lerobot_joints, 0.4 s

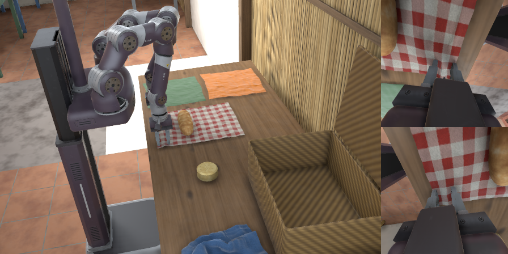R joints -27 37 44 117 -1 -18 -61, 242 -94 13, 0 0 -100, 100 -1 0, 34. L joints -16 54 20 134 0 -28 -76, 243 137 13, -1 0 -100, -100 3 1, 34. Torso joints 765. Base. Camera 181 -1540 1011, 11 83 -54, 98 -18 -8
{"right_j1.pos": -27.4, "right_j2.pos": 36.9, "right_j3.pos": 44.5, "right_j4.pos": 117.1, "right_j5.pos": -0.6, "right_j6.pos": -18.5, "right_j7.pos": -61.2, "right_grip.pos": 36, "left_j1.pos": -15.6, "left_j2.pos": 54.1, "left_j3.pos": 20.2, "left_j4.pos": 134.5, "left_j5.pos": -0.3, "left_j6.pos": -28.4, "left_j7.pos": -75.6, "left_grip.pos": 36, "t1.pos": 764.9, "forward.pos": 0.0, "left.pos": 0.0, "turn_left.pos": 0.0}

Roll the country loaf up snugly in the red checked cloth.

{"right_j1.pos": -26.8, "right_j2.pos": 37.2, "right_j3.pos": 44.0, "right_j4.pos": 116.4, "right_j5.pos": -0.7, "right_j6.pos": -17.6, "right_j7.pos": -61.7, "right_grip.pos": 26, "left_j1.pos": -15.1, "left_j2.pos": 54.1, "left_j3.pos": 19.5, "left_j4.pos": 133.6, "left_j5.pos": -0.3, "left_j6.pos": -26.8, "left_j7.pos": -76.1, "left_grip.pos": 26, "t1.pos": 764.4, "forward.pos": 0.0, "left.pos": -0.2, "turn_left.pos": 0.0}
